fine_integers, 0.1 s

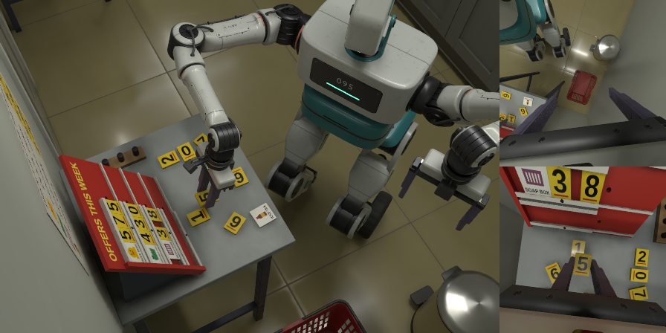R 543 -167 71, 20 -11 -97, -49 -87 0, 39. L 376 339 311, 0 0 -100, 0 100 0, 128. Camera 1073 293 1464, -42 -26 -87, -56 83 2
54334,-16740,7075,29650,-7803,3424,3873,37581,33864,31124,-1,-31414,5,12800

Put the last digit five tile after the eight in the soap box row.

56771,-19981,8872,28691,-7474,6473,33,37599,33856,31122,-5,-31416,0,12800
